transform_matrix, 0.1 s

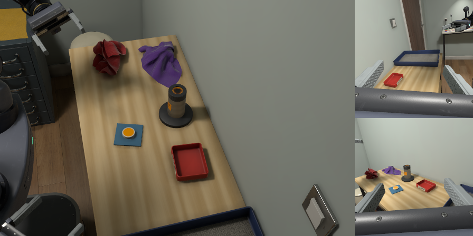R 301 -321 1110, 67 74 -7, 75 -66 5, 110. L 311 210 1147, 43 -90 -7, -88 -40 -26, 110. Base. Camera 455 -733 1917, 14 62 -77, 99 -16 5
right matrix: 0.011 0.746 0.666 0.301 0.085 -0.664 0.743 -0.321 0.996 0.048 -0.070 1.110; gripper: 0.110
left matrix: -0.204 -0.878 0.432 0.311 -0.175 -0.402 -0.899 0.210 0.963 -0.259 -0.072 1.147; gripper: 0.110
base: 0.000 0.000 0.000

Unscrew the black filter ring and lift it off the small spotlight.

right matrix: 0.016 0.755 0.656 0.311 0.092 -0.654 0.751 -0.307 0.996 0.049 -0.080 1.103
left matrix: -0.354 -0.834 0.424 0.327 -0.310 -0.323 -0.894 0.207 0.882 -0.448 -0.144 1.139
base: 0.000 0.000 -0.001
